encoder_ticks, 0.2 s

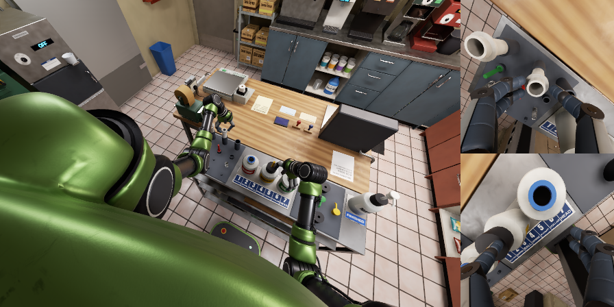R joints -15 -1 114 24 -79 145, 480 -66 187, 1 1 -100, -60 -80 -2, 108, tips 0 -65 145, 12 60 147, -12 60 146. L joints 21 29 69 36 -89 104, 635 371 154, -3 5 -100, 54 -84 -6, 37, tips 0 28 145, 12 -27 146, -12 -27 146. Torso joints 832. Base. Camera 93 33 933, 44 24 -86, 48 -88 0
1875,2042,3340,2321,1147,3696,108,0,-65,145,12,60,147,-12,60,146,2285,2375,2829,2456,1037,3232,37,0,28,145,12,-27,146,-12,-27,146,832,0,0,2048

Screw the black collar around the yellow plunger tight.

1845,2029,3349,2300,1150,3722,90,0,-57,147,12,60,146,-12,60,146,2285,2377,2827,2456,1037,3231,37,0,28,145,12,-26,146,-12,-27,146,832,0,0,2048
